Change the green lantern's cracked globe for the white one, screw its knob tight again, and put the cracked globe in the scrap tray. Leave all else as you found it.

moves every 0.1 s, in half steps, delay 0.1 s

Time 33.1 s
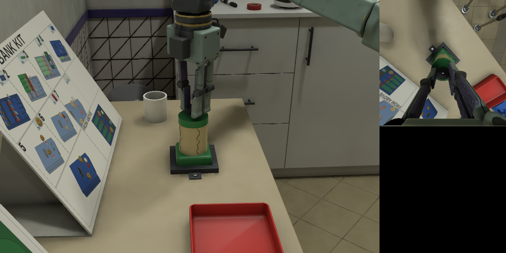C526 R506587447500600500586501450025e556543520

R500502500501390498500e501490498
R500500500500398500500
R501496498498432499500
R500490500
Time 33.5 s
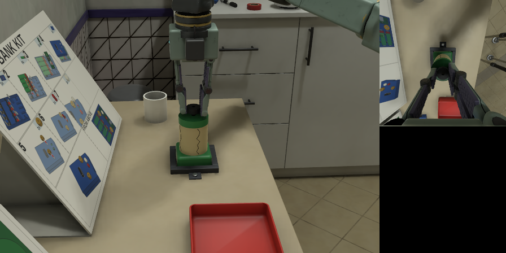C526 R505587447500600500599500515025e556543520

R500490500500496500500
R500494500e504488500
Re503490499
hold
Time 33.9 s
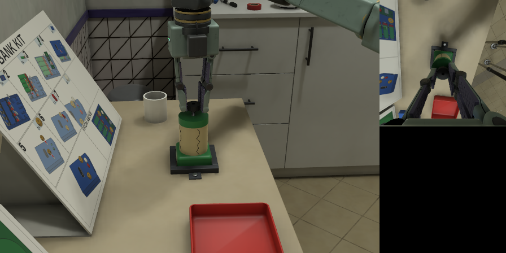C526 R506585447500600500599500517025e556542520

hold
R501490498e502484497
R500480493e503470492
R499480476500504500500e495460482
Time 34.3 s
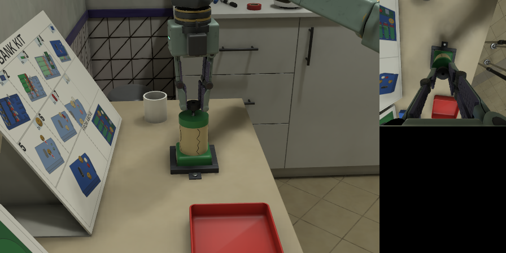C526 R506583446500600500599500516026e556539519

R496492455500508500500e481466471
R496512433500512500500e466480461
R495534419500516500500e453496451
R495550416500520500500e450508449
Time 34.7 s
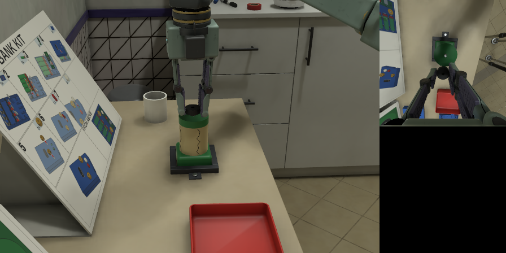C526 R505586434501600500600499508026e549534511

R495562419499522502500e447530449
R496574428499522502500
R496584443499520502500
R498580463499516502500
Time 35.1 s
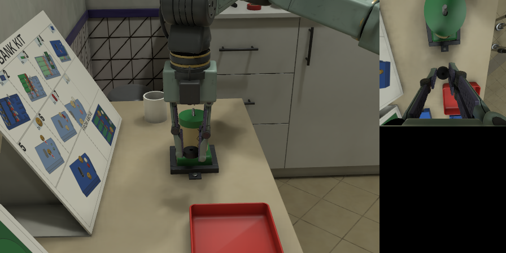C526 R504600419500600501600500493025e540541501

R501574479500512500500
R500554493500508500500
R499536497e497514501
R500520500e501504503
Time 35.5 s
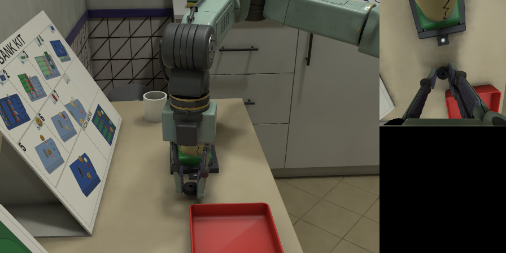C526 R504613416500600501599500487025e537547500

R502512501500500500514
hold
hold
hold
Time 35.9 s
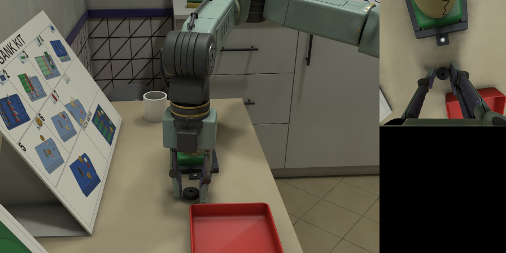C526 R504614416500600501599500486040e537548500

hold
hold
R500488500
R500474500499502502503
R499460502498512503500
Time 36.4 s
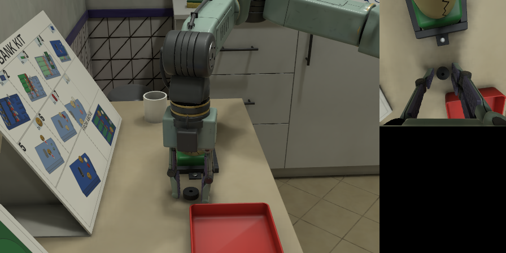C526 R504613416500600501599500486040e537546500

R500452504498524506506
R498452506500532507500e511464505
R500454507500538507504e515462510
R501458510497538508500e517466511
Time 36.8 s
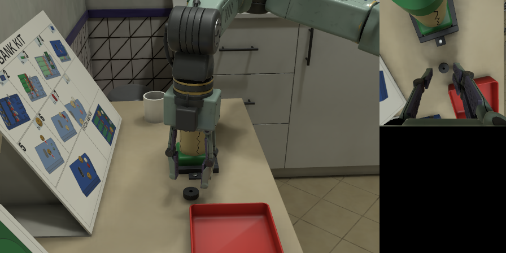C526 R504602417495600500594505465049e540540501

R500460514497538508504e519470515
R501462517496536509500e522470517
R501464520495538508503
R504466524495538508500
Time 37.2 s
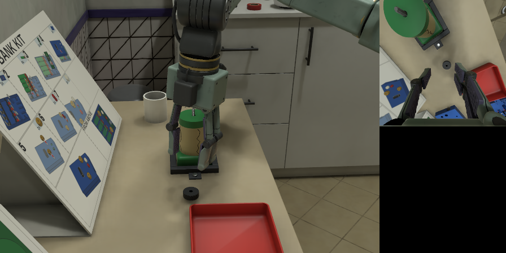C526 R504594421488599499580509441056e544534505

R503468528496538507503
R504470531495538508500
R503474533493536507503
R502478537493536507500e528510535
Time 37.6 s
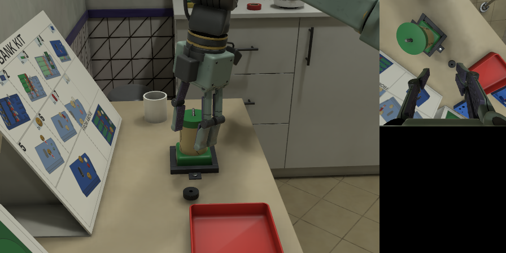C526 R505588426483599499563510423060e551530511

R504482538493538507503e525520535
R504486538492538509500
R503488540492536509504
R503492543490536508500
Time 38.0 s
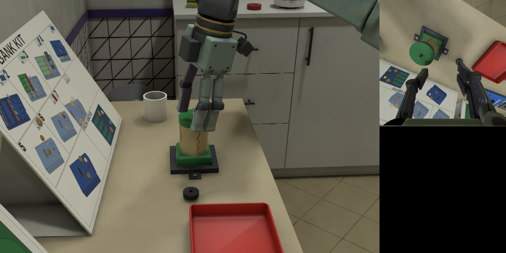C526 R505584434476597499539508408066e557533518

R506496542490536508503
R505504544490536508500
R503510543491532506500e542506532
R504524534492524505500e534508524
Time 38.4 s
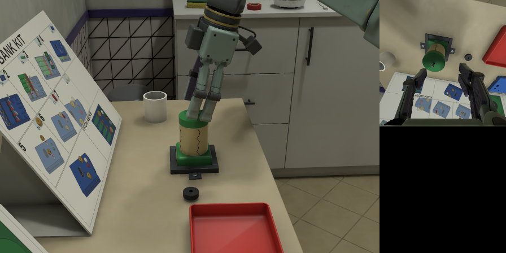C526 R506584443471596499514503401071e566534525

R503534521496512502500
R502536508497504501500
R501526503
R500514500
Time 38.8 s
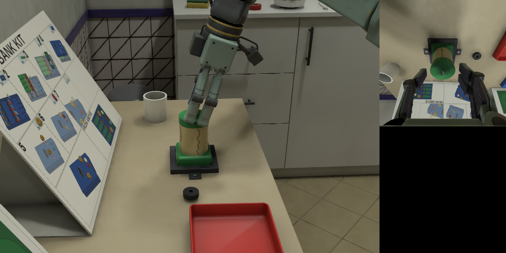C526 R507591447469595498505500400071e569537528

hold
hold
R500500500500500500478
hold
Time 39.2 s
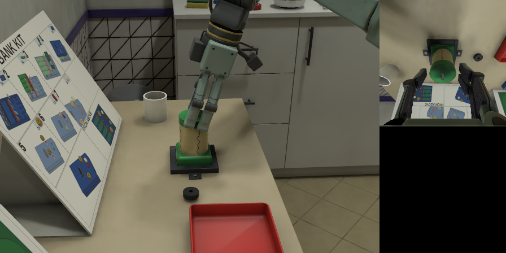C526 R507592447469595498505500400071e569538528

hold
hold
hold
hold
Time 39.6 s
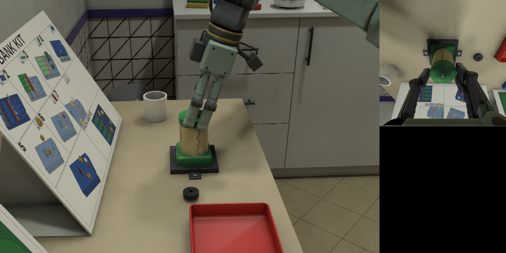C526 R507592447469595498505500400056e569538528

hold
hold
R500500500500500500504
hold
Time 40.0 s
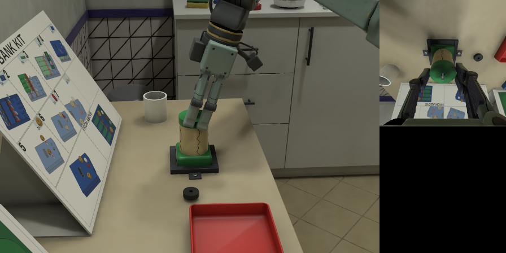C526 R507592447469595498505500400056e569538528

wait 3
R500488500
R500474500
R500454500
R504446505e509472494
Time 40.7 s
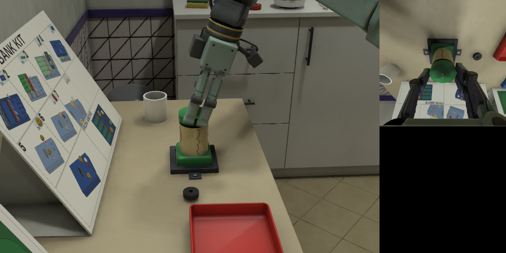C526 R507588447469595498505500400056e569536527

R513458520500504500500
R523480538500508500500
R536506559501512498500
R545528574501518498500
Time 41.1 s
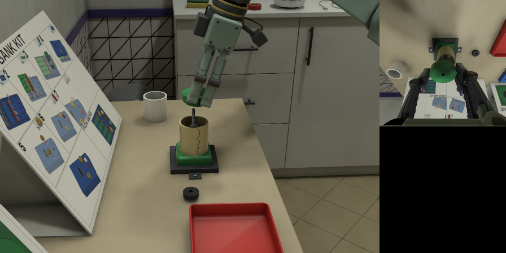C526 R512582454469595500500500400056e577534531

R547548578500520500500e587526539
R547562575500522500500
R541574565501522498500
R534582555501520498500
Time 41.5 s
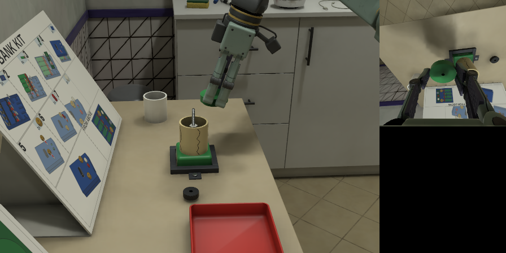C526 R520591468469595504487500401056e595542539

R523584538500518500500
R515574521500514500500e519530507
R508556510e507520504
R503540502502502501500e499516502
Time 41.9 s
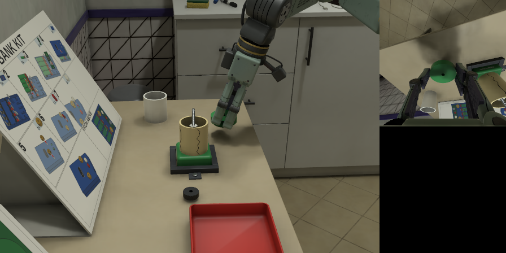C526 R525609476470595507475500403056e600549541

R500522500e497510501
R498512499500500500514e499506502
hold
R500502500
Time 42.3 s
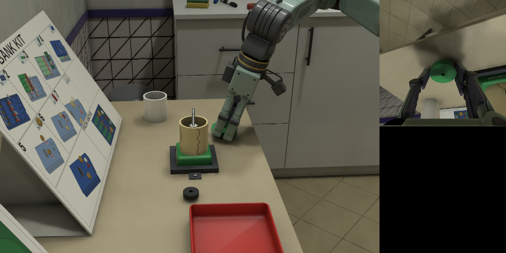C526 R525613476470595508475500403064e600551541

hold
hold
hold
R500488500
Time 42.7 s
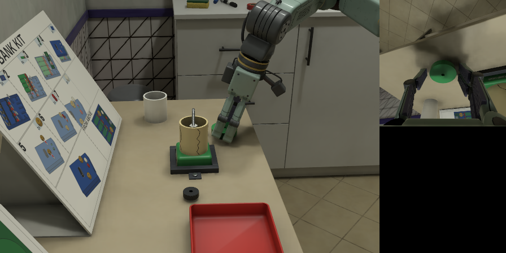C526 R525613476470595508475500403070e600551541

R501474498
R501452491500496500500
R499434480500490500500
R492424457500484500500e465456484
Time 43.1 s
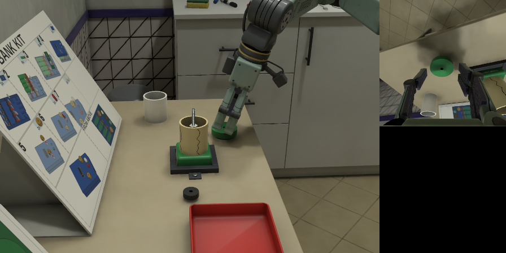C526 R525604474469595507478500402070e599547541

R486428436501480498500e442450479
R474438422501478498500
R459450416498478499500
R444466421498478499500
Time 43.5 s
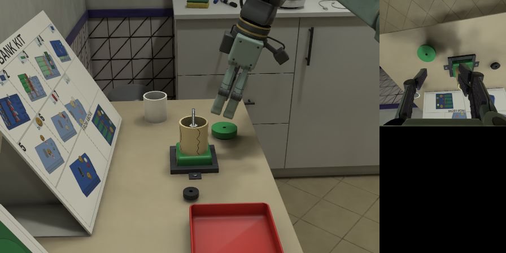C526 R519590458470595502493500400070e583538535

R438482434499480502503
R445504453499486502500e440494468
R455522471499490502500
R474542488
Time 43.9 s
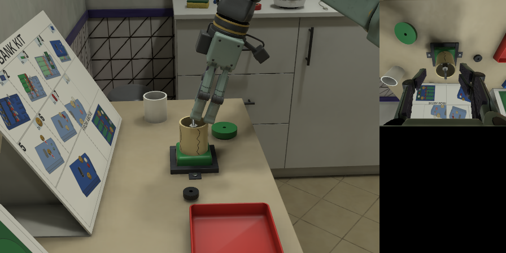C526 R507591447469595499505500400073e569537528

R492552497
R500544500
R500528500
R502514501
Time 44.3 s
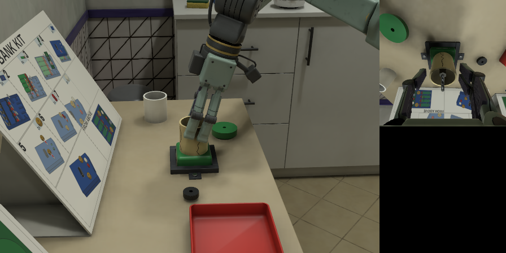C526 R507599447469595498505500400073e568541528

hold
hold
R500500500500500500477
hold
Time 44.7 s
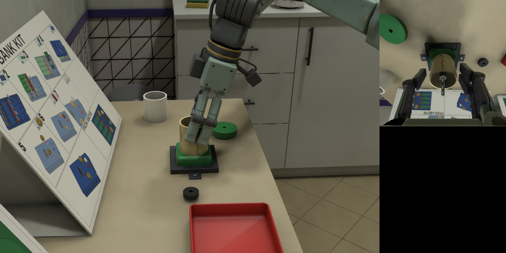C526 R507599447469595498505500400071e568542528

hold
hold
hold
hold
